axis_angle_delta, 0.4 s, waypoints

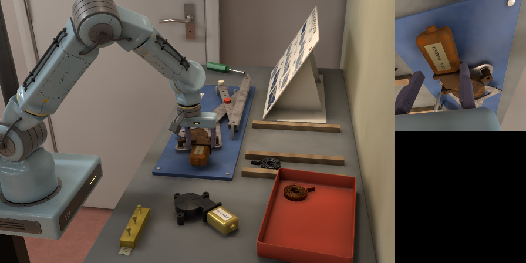R 479 194 67, 0 0 -100, -100 0 0, 61. Base. Camera 768 -1007 727, -19 87 -46, 98 20 -4

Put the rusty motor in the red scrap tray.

position: 0.1 0.3 -3.1; rotation: 0.35 0.91 -0.23 0.1; gripper: 5.5
